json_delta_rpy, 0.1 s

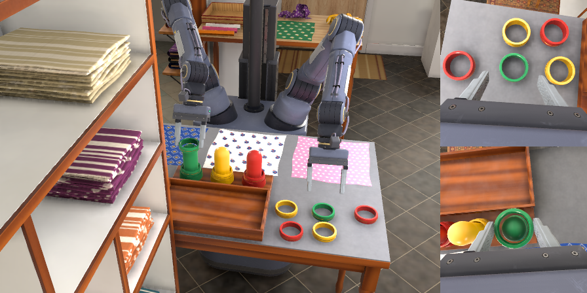R 529 -129 142, 50 0 -87, 0 -100 0, 67. L 594 305 74, 50 3 -87, 5 -100 0, 85. Base. Camera 1716 233 940, -82 -18 -55, -20 98 -2

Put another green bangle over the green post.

{"right": {"position": {"x": -0.1, "y": 0.0, "z": -2.3}, "grip": 0.52}, "left": {"position": {"x": 1.3, "y": -0.4, "z": -1.7}}}
